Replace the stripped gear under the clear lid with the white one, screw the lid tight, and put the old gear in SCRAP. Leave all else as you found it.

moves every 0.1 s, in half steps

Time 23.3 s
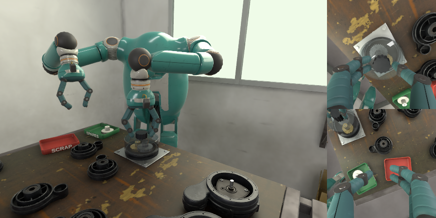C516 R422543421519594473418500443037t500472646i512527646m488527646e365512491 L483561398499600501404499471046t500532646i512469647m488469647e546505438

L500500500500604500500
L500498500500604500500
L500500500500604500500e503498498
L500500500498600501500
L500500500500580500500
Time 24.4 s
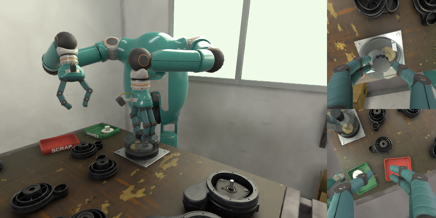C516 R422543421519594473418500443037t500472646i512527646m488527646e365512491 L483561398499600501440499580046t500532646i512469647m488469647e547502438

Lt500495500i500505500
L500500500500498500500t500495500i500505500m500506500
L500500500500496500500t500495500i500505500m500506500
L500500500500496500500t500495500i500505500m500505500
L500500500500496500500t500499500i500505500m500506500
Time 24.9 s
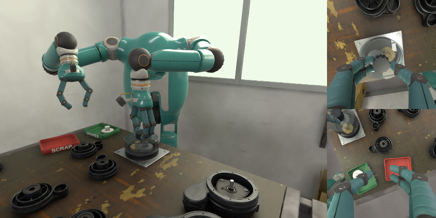C516 R422543421519594473418500443037t500472646i512527646m488527646e365512491 L483561399499600501438499579033t500526646i512475647m488476647e547502438

Lt500498499i500501499m500501499
L500500500500496500500t500488496i500508497m500508497
L500500500500492500500t500477491i500516494m500516494
L500498500500478500500t500471487i500521492m500521492
L500498500500460500500t500472488i500521493
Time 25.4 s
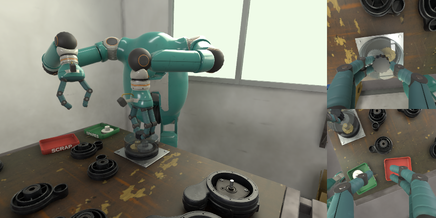C516 R422543421519594473418500443037t500472646i512527646m488527646e365512491 L483561399499600501429498570029t500524645i512477646m488478646e547503438

L500496500500432500500
L500496500500408500500t500473489
L500496500500398500500
L502496499500396500500
L502496499500398500500
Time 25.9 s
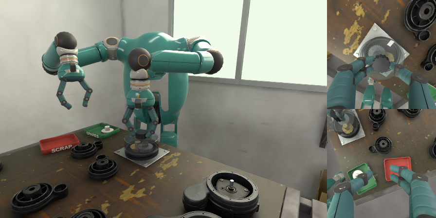C516 R422543421519594473418500443037t500472646i512527646m488527646e365512491 L483561399499600501400499492029t500524645i512477646m488478646e547504438

L502494499500396500500e498514504
L502494499500396500500
L502494499500396500500
L502494499500396500500
L503494501500396500500
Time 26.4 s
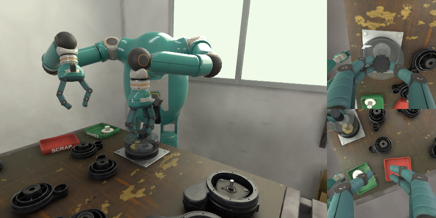C516 R422543421519594473418500443037t500472646i512527646m488527646e365512491 L483561398499600501449501414029t500524645i512477646m488478646e546507439

L501494502500396500500
L501494502500396500500
L501494502500396500500
L501494502500396500500
L501494502500396500500e494516506
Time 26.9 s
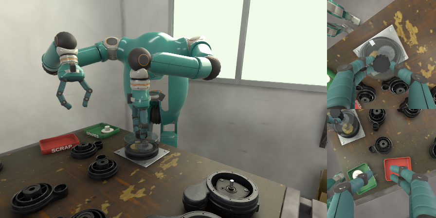C516 R422543421519594473418500443037t500472646i512527646m488527646e365512491 L483561398499600501542502409029t500524645i512477646m488478646e545510439

L501494502500396500500
L499500503500396500500
L498502501500396500500
L500500500500398500500
L500498500500402500500
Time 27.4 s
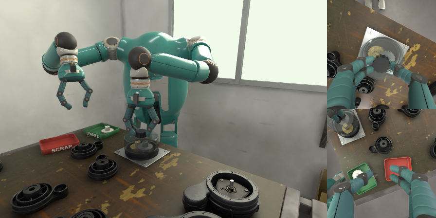C516 R422543421519595473418500443037t500472646i512527646m488527646e365512491 L483560398499600501598501482029t500524645i512477646m488478646e544514441

L500498500500420500500
L500498500500444500500
L500500500500470500500
hold
hold
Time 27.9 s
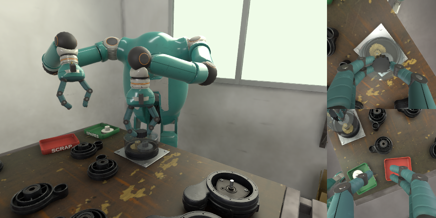C516 R422543421519594473418500443037t500472646i512527646m488527646e365512491 L483560398499600501599501517029t500524645i512477646m488478646e543516441

hold
L500488500
L500474500
L505452497498500501500
L515440490496500500500
L545448473491500501500e533484496
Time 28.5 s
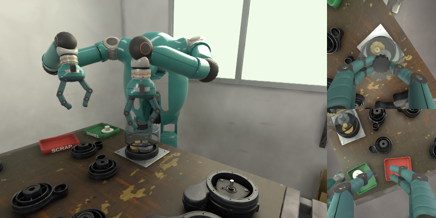C516 R422543421519594473418500443037t500472646i512527646m488527646e365512491 L485551397499600499599501517029t500524645i512477646m488478646e544512440

L573468458485500503500
L589486450482500502500
R504500500 L591490446479500501500
R509502496500498500500 L591492446479500501500
R519506493500496500500 L590492447479500501500
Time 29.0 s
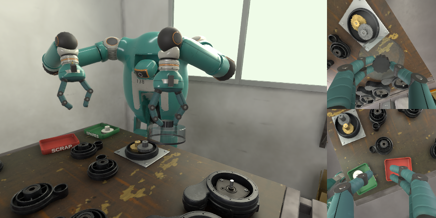C516 R423543421519594473418500442037t500472646i512527646m488527646e365512490 L507546384497598483599506516029t500524645i512477646m488478646e562511441

R537510483500494500500 L585492450481500500500
R558516475500492500500 L576494456484500501500
R575520468500490500500 L564494463487500501500
R586524464500490500500 L551496472488500500500
R592524462500488500500 L533498481491500501500
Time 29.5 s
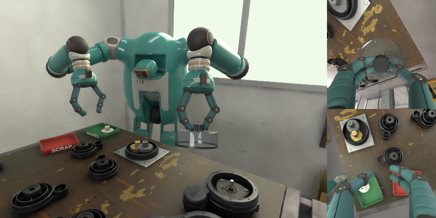C516 R437547415521595475423500437037t500472646i512527646m488527646e376515479 L525545373496595470598509515029t500524645i512477646m488478646e575510445

R590524463500488500500 L518498488
R589524461500488500500 L510498493497498499500
R591526460500486500500e579510456
R592526462499488498500e582508461
R590526463499488498500e583502466
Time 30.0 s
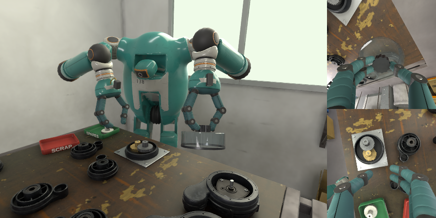C516 R464555404524595479431501427037t500472646i512527646m488527646e397517467 L529544371496594466598510516029t500524645i512477646m488478646e577510446

R584520465498488501500e578496469
R574520471498490501500e572496475
R560518475500492500500
R548510479499494498500
R532508487499496498500
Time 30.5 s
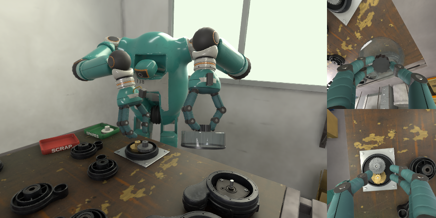C516 R483560396525595481438500421037t500472646i512527646m488527646e416515460 L529544371496594466598510516029t500524645i512477646m488478646e577510446

R517506494
R508502497
R503500498
hold
hold
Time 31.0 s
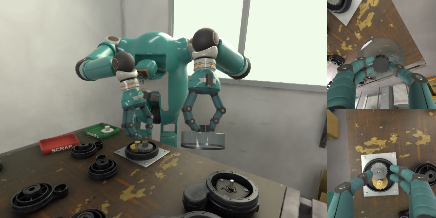C516 R486560395526595480439500421037t500472646i512527646m488527646e418514460 L529544371496594466598510516029t500524645i512477646m488478646e577510446

hold
R503506505t500505500i500496500m500496500
R509514511499498503500
R509526511t500505500i500496500m500496500
R507532507t500505500i500496500m500496500
R502528503t500505500i500496500m500496500
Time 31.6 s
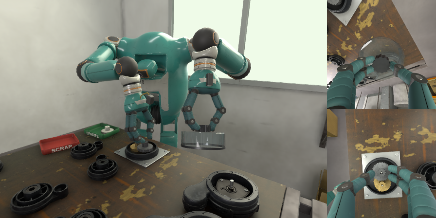C516 R487564397525595480439499420028t500477646i512523646m488523646e419517460 L529544371496594466598510516029t500524645i512477646m488478646e577510446

R501518502t500505500i500496500m500496500
R500508500t500505500i500496500m500496500
Rt500505500i500496500m500496500
Rt500505500i500496500m500496500
Rt500505500i500496501m500496501
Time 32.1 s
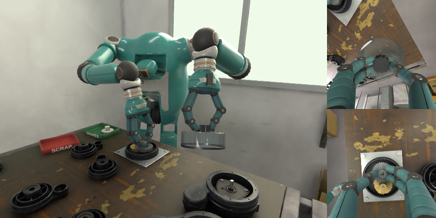C516 R487568397525595480439499420014t500485646i512516646m488516646e419518461 L529544371496594466598510516029t500524645i512477646m488478646e577510446

Rt500500499i500496500m500496500
Rt500499499i500495500m500495500
Ri500494500m500500499
Rm500501500
Rt500503499i500499499m500498499
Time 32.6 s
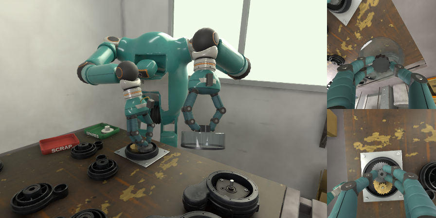C516 R487568397525595480439499420011t500484645i512511647m488514646e419518461 L529544371496594466598510516029t500524645i512477646m488478646e577510446

Rt500507498i500496498m500494499
Rt500509497i500495497m500493498
R500498500
R500488500i500494498m500493498
R500478500i500495498
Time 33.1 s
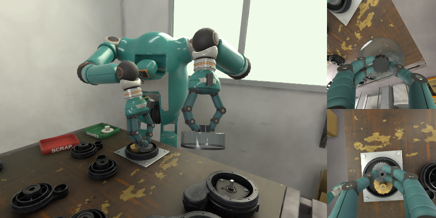C516 R487568397525595481439499420008t500486645i512510646m488513646e419518461 L529544371496594466598510516029t500524645i512477646m488478646e577510446

R500466500t500508497
R499460503t500509496i500495498m500492497
R488460515
R472464527m500491497
R449478547e435516521
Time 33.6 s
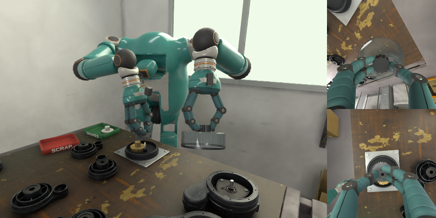C516 R486558399525595480439499420007t500487645i512509646m488513647e414514460 L529544371496594466598510516029t500524645i512477646m488478646e577510446

R432492565t500510496i500494497m500490496e416528533
R425500575m500489496e408528542
R426502577
R431518571i500494498
R439538561
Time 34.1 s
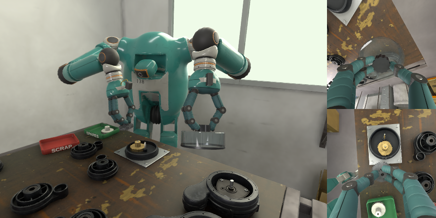C516 R466558418525595480439499421006t500487645i512509646m488512647e391521472 L529544371496594466598510516029t500524645i512477646m488478646e577510446

R461554539
R484560515
R496554505
R500540500
R500526500
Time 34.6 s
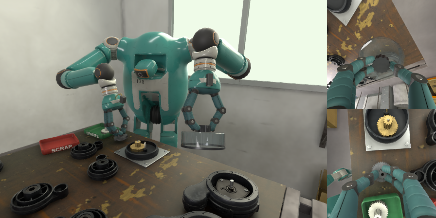C516 R460571424525595480439500421006t500487645i512509646m488512647e386527479 L529544371496594466598510516029t500524645i512477646m488478646e577510446

R501514502
R500506500
hold
hold
hold
